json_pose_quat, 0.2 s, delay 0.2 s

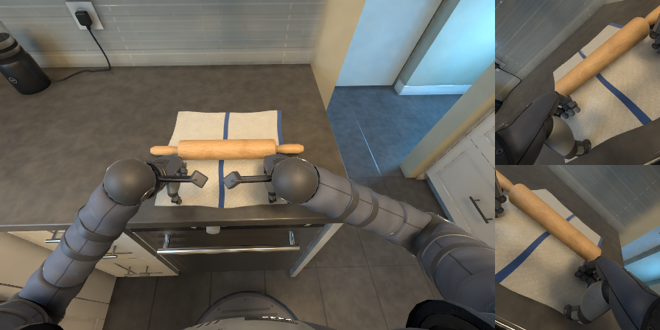R 415 -77 930, -1 0 -100, 100 -3 -1, 57, tips 15 11 124, 21 83 125, 4 83 125, -12 84 122, -27 85 109. L 423 152 931, -1 0 -100, -100 3 1, 56, tips 15 -11 124, 21 -82 125, 4 -83 125, -13 -84 121, -27 -86 109. Base. Camera 122 -4 1437, 58 -3 -81, -5 -100 0
{"right": {"position": [0.415, -0.077, 0.930], "rotation": [0.001, -0.717, -0.697, 0.003], "gripper": 0.057, "thumb": [0.015, 0.011, 0.124], "index": [0.021, 0.083, 0.125], "middle": [0.004, 0.083, 0.125], "ring": [-0.012, 0.084, 0.122], "little": [-0.027, 0.085, 0.109]}, "left": {"position": [0.423, 0.152, 0.931], "rotation": [0.006, 0.696, -0.718, -0.004], "gripper": 0.056, "thumb": [0.015, -0.011, 0.124], "index": [0.021, -0.082, 0.125], "middle": [0.004, -0.083, 0.125], "ring": [-0.013, -0.084, 0.121], "little": [-0.027, -0.086, 0.109]}, "base": [0.000, 0.000, 0.000]}

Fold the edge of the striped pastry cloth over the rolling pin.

{"right": {"position": [0.415, -0.077, 0.928], "gripper": 0.051, "thumb": [0.015, 0.016, 0.124], "index": [0.021, 0.078, 0.125], "middle": [0.004, 0.078, 0.125], "ring": [-0.012, 0.080, 0.122], "little": [-0.027, 0.081, 0.109]}, "left": {"position": [0.423, 0.152, 0.928], "gripper": 0.051, "thumb": [0.015, -0.015, 0.124], "index": [0.021, -0.078, 0.125], "middle": [0.004, -0.079, 0.125], "ring": [-0.013, -0.080, 0.121], "little": [-0.027, -0.082, 0.109]}}
